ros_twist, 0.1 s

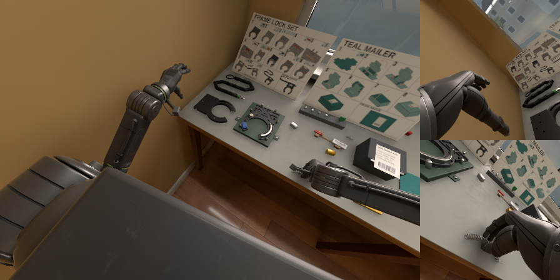R 455 -222 794, 0 0 -100, 96 -29 0, 8, tips 13 27 105, 20 47 106, 6 48 105, -8 34 55, -18 33 50. L 520 311 998, 70 0 -71, -71 -1 -70, 81, tips 13 10 103, 18 -89 104, 3 -90 105, -11 -90 102, -24 -88 86. Base. Camera 116 28 1365, 49 22 -84, 40 -91 0

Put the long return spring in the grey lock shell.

right_twist: {linear: {x: 0.000, y: 0.000, z: 0.000}, angular: {x: 0.00, y: 0.00, z: 0.00}}
right_gripper: {position: 0.000}
right_thumb: {thumb_x: 0.005, thumb_y: 0.046, thumb_z: -0.015}
right_index: {index_x: -0.003, index_y: 0.009, index_z: -0.011}
right_middle: {middle_x: -0.004, middle_y: 0.013, middle_z: -0.011}
right_ring: {ring_x: 0.000, ring_y: 0.000, ring_z: 0.000}
right_little: {little_x: -0.001, little_y: 0.000, little_z: -0.011}
left_twist: {linear: {x: 0.000, y: 0.000, z: 0.000}, angular: {x: 0.00, y: 0.00, z: 0.00}}
left_gripper: {position: 0.081}
left_thumb: {thumb_x: 0.000, thumb_y: 0.000, thumb_z: 0.000}
left_index: {index_x: 0.000, index_y: 0.000, index_z: 0.000}
left_middle: {middle_x: 0.000, middle_y: 0.000, middle_z: 0.000}
left_ring: {ring_x: 0.000, ring_y: 0.000, ring_z: 0.000}
left_little: {little_x: 0.000, little_y: 0.000, little_z: 0.000}
cmd_vel: {linear: {x: 0.000, y: 0.000}, angular: {z: 0.00}}
